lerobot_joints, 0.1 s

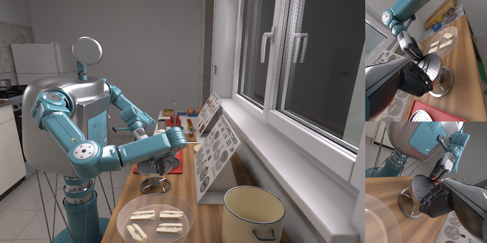R joints 69 38 -53 77 106 -98 -88, 492 -195 112, -2 11 -99, -54 83 10, 0, tips 15 40 124, 21 53 125, 5 54 125. L joints 57 9 -71 122 20 -91 44, 395 -80 113, 11 -3 -99, -74 67 -10, 0, tips 15 -40 124, 21 -53 125, 3 -54 125. Torso joints 242. Base. Camera 659 -997 573, -9 95 -29, 100 10 1
{"right_j1.pos": 69.2, "right_j2.pos": 37.8, "right_j3.pos": -52.7, "right_j4.pos": 77.2, "right_j5.pos": 105.8, "right_j6.pos": -97.5, "right_j7.pos": -88.1, "right_grip.pos": 0, "right_thumb_x.pos": 15.4, "right_thumb_y.pos": 40.1, "right_thumb_z.pos": 123.7, "right_index_x.pos": 21.2, "right_index_y.pos": 53.1, "right_index_z.pos": 124.7, "right_middle_x.pos": 4.7, "right_middle_y.pos": 53.7, "right_middle_z.pos": 124.8, "left_j1.pos": 57.5, "left_j2.pos": 9.1, "left_j3.pos": -71.2, "left_j4.pos": 121.9, "left_j5.pos": 20.0, "left_j6.pos": -91.4, "left_j7.pos": 44.2, "left_grip.pos": 0, "left_thumb_x.pos": 15.0, "left_thumb_y.pos": -40.0, "left_thumb_z.pos": 123.6, "left_index_x.pos": 20.7, "left_index_y.pos": -52.7, "left_index_z.pos": 124.8, "left_middle_x.pos": 3.3, "left_middle_y.pos": -53.6, "left_middle_z.pos": 124.7, "t1.pos": 241.6, "forward.pos": 0.0, "left.pos": 0.0, "turn_left.pos": 0.0}

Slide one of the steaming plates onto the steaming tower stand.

{"right_j1.pos": 68.9, "right_j2.pos": 37.8, "right_j3.pos": -52.8, "right_j4.pos": 77.0, "right_j5.pos": 105.5, "right_j6.pos": -97.2, "right_j7.pos": -88.5, "right_grip.pos": 0, "right_thumb_x.pos": 17.3, "right_thumb_y.pos": 58.8, "right_thumb_z.pos": 115.9, "right_index_x.pos": 20.3, "right_index_y.pos": 43.7, "right_index_z.pos": 120.7, "right_middle_x.pos": 4.9, "right_middle_y.pos": 44.8, "right_middle_z.pos": 120.0, "left_j1.pos": 57.1, "left_j2.pos": 9.2, "left_j3.pos": -71.5, "left_j4.pos": 121.7, "left_j5.pos": 19.5, "left_j6.pos": -90.9, "left_j7.pos": 44.3, "left_grip.pos": 0, "left_thumb_x.pos": 16.3, "left_thumb_y.pos": -58.3, "left_thumb_z.pos": 115.7, "left_index_x.pos": 20.1, "left_index_y.pos": -43.9, "left_index_z.pos": 121.0, "left_middle_x.pos": 4.4, "left_middle_y.pos": -43.7, "left_middle_z.pos": 119.8, "t1.pos": 241.7, "forward.pos": 0.0, "left.pos": 0.2, "turn_left.pos": 0.0}
